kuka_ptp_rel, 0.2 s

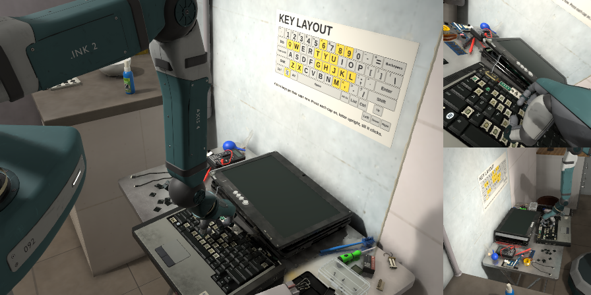R joints -51 73 109 -37 15, 338 375 34, -14 8 -99, 78 63 -6, 15, tips 17 26 107, 17 68 108, 7 44 74. Torso joints 753. Base. Camera 387 -313 695, -4 86 -51, 100 5 0

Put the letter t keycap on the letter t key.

PTP_REL {A1 0.08, A2 0.08, A3 -0.08, A4 0.00, A5 -0.17}
